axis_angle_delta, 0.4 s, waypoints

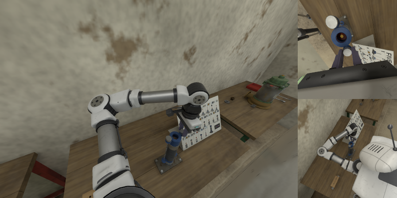R 432 -316 311, 0 1 -100, 98 -19 0, 25. Base. Camera 248 -38 735, 71 -35 -61, -44 -90 0

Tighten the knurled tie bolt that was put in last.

position: 0.0 -0.1 -0.1; rotation: 0.00 0.00 -1.00 1.2; gripper: 3.9
base: 0.0 0.0 0.0
